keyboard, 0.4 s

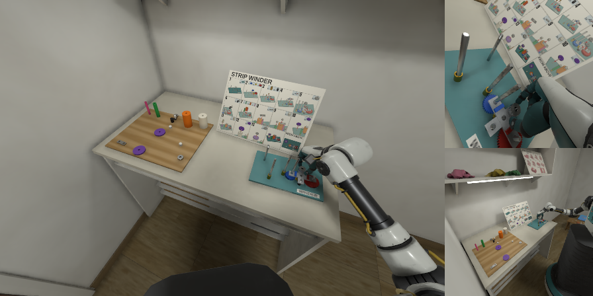R 321 545 412, 1 100 -1, -18 1 98, 15, tips 14 26 124, 16 68 125, 7 44 63, -10 42 57, -22 42 51. Base. Head -8 43. Camera 598, 0 72 69, 100 0 0

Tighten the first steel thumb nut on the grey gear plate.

> a1 q38 thumb 0 -1 0 index -1 1 0 middle 0 -1 6 ring 0 -1 5 little 0 -1 4
